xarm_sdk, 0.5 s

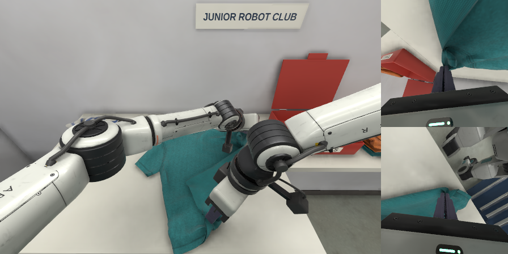R 326 -55 819, 0 26 -97, -71 68 18, 3. L 643 -224 820, 52 -52 -67, 38 85 -37, 3. Base. Head 0 40. Camera 155 0 1249, 76 0 -64, 0 -100 0
right.set_servo_cartesian([326.4, -55.0, 818.5, 169.4, 10.4, -136.0])
right.set_gripper_position(20)
left.set_servo_cartesian([643.0, -224.4, 819.6, -151.2, 40.0, 175.5])
left.set_gripper_position(17)
base.move(0.0, 0.0, 0.0)
head.move(0.0, 40.2)

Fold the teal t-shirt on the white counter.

right.set_servo_cartesian([325.5, -55.5, 815.7, 169.4, 10.4, -136.0])
right.set_gripper_position(31)
left.set_servo_cartesian([643.9, -225.9, 815.7, -145.7, 39.7, 177.6])
left.set_gripper_position(0)
base.move(0.0, 0.1, 0.0)
head.move(-0.1, 40.1)
